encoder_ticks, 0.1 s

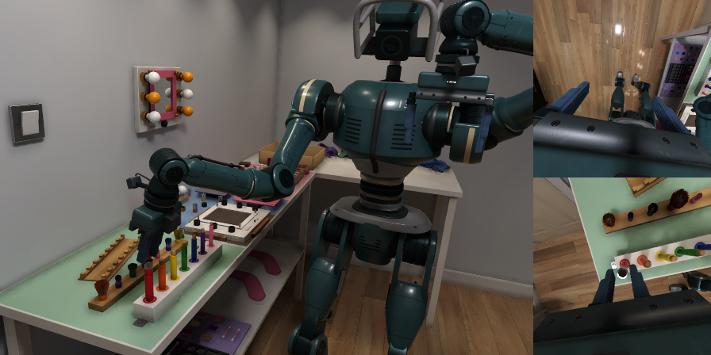R joints 56 -8 29 60 -43 -100 56, 597 -350 151, 5 -26 -97, -99 -15 -1, 27. L joints 133 43 -102 107 -55 98 -117, 379 173 438, 0 0 -100, 0 -100 0, 110. Torso joints 456. Base. Camera 1166 226 556, -85 -45 -27, -48 88 5
2683,1962,2380,2734,1564,908,2688,27,3561,2539,883,3260,1417,3167,711,110,456,0,0,2048

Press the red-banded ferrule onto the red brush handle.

2721,1986,2433,2693,1611,877,2669,27,3561,2540,883,3260,1417,3166,711,110,456,0,0,2048
